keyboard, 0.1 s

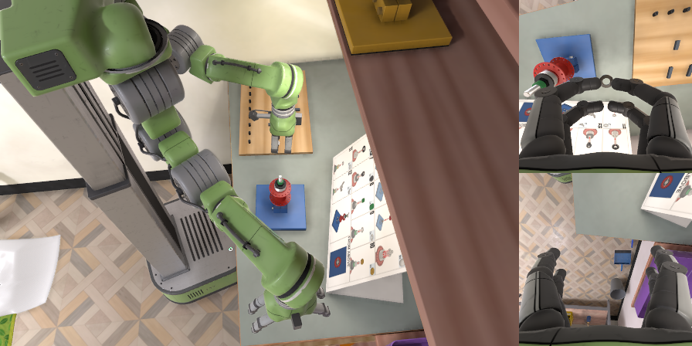R 20 800 166, 0 100 0, 98 0 20, 126, tips 18 -74 147, 18 74 147, -18 74 147, -18 -74 147. L 24 875 645, 0 100 1, 13 -1 99, 12, tips 18 14 131, 18 -13 131, -18 -10 130, -18 11 130. Base. Camera 1062, -4 85 53, 100 5 0

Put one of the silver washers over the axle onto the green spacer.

L> d5 r4 s27 x12
